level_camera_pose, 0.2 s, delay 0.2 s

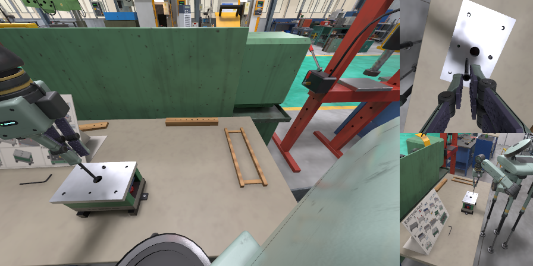R -280 234 186, 0 100 1, -36 -1 93, 9. Base. Camera 503, 0 67 74, 100 0 0
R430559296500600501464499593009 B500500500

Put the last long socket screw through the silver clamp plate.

R425563290500600500456500590006
